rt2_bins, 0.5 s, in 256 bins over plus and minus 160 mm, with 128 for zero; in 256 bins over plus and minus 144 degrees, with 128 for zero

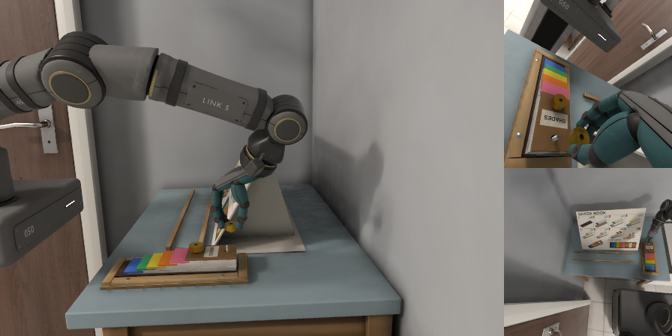R 513 -2 868, -1 1 -100, -81 58 1, 18, tips 13 22 104, 21 53 105, 5 52 105. Base. Camera 533 -649 1101, 3 98 -20, 100 -4 -3

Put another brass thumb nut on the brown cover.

0 126 126 126 128 128 129 243 128 128 128 128 128 128 128 128 128 128 128 128
